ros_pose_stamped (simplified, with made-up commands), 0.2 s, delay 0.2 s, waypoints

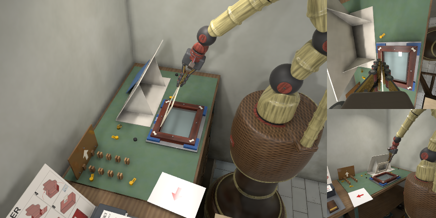R 441 -185 216, 36 -9 -93, -87 32 -37, 2. Base. Camera 576 845 1035, -3 -72 -69, -100 7 -3
pose: {position: {x: 0.4405, y: -0.1854, z: 0.2158}, orientation: {x: -0.566, y: 0.802, z: -0.146, w: 0.124}}
gripper: {position: 0.0020}
base: {forward: 0.0000, left: 0.0000, turn_left: 0.000}

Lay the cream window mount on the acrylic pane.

pose: {position: {x: 0.4387, y: -0.1833, z: 0.1978}, orientation: {x: -0.566, y: 0.802, z: -0.144, w: 0.125}}
gripper: {position: 0.0000}
base: {forward: 0.0000, left: -0.0001, turn_left: 0.000}
